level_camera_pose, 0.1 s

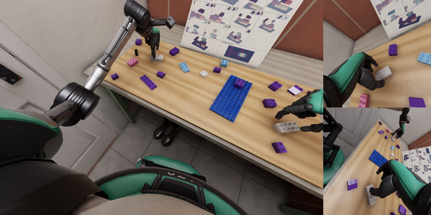R 371 329 125, 0 100 1, -80 0 60, 32, tips 15 14 124, 15 79 125, 6 43 74, -10 40 66, -21 39 60. L -44 357 521, 0 100 0, -22 0 -98, 32, tips 15 -14 125, 15 -79 126, 6 -44 74, -10 -40 66, -22 -39 60. Base. Camera 422, -4 87 49, 100 4 0
R593582281500600501420500560032t500500500i500500500m500500500r500500500l500500500 L489589380500600500478500402032t500500500i500500500m500500500r500500500l500500500 B500500500

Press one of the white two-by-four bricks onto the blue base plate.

Rt500501500r500500499 L489590380500600500478500403030t500497500i500502500l501500500
